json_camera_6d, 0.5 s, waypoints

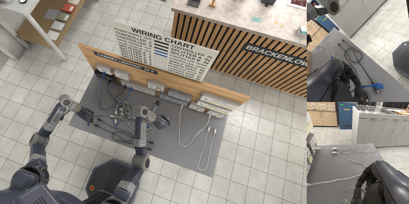R 91 122 1274, 38 -4 93, 65 72 -24, 0, tips 18 38 106, 19 50 108, 7 45 63, -10 43 56, -22 42 51. L -448 126 1315, 0 31 95, -84 -51 17, 0, tips 17 -39 107, 19 -52 108, 6 -45 63, -10 -43 56, -22 -41 51. Base. Camera 1402, 0 -31 -95
{"right": {"position": [0.091, 0.122, 1.274], "rotation": [0.657, -0.694, -0.295, 0.654, 0.719, -0.236], "gripper": 0.000, "thumb": [0.018, 0.038, 0.106], "index": [0.019, 0.050, 0.108], "middle": [0.007, 0.045, 0.063], "ring": [-0.010, 0.043, 0.056], "little": [-0.022, 0.042, 0.051]}, "left": {"position": [-0.448, 0.126, 1.315], "rotation": [-0.537, 0.802, -0.261, -0.843, -0.510, 0.169], "gripper": 0.000, "thumb": [0.017, -0.039, 0.107], "index": [0.019, -0.052, 0.108], "middle": [0.006, -0.045, 0.063], "ring": [-0.010, -0.043, 0.056], "little": [-0.022, -0.041, 0.051]}, "base": [0.000, 0.000, 0.000]}

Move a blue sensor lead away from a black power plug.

{"right": {"position": [0.091, 0.122, 1.274], "rotation": [0.657, -0.694, -0.295, 0.654, 0.719, -0.236], "gripper": 0.000, "thumb": [0.019, 0.044, 0.102], "index": [0.020, 0.044, 0.104], "middle": [0.007, 0.044, 0.063], "ring": [-0.010, 0.043, 0.056], "little": [-0.021, 0.041, 0.051]}, "left": {"position": [-0.503, 0.124, 1.397], "rotation": [-0.588, 0.768, -0.253, -0.809, -0.559, 0.183], "gripper": 0.000, "thumb": [0.018, -0.045, 0.104], "index": [0.020, -0.046, 0.105], "middle": [0.006, -0.045, 0.063], "ring": [-0.010, -0.043, 0.056], "little": [-0.021, -0.041, 0.052]}, "base": [0.000, 0.000, 0.000]}
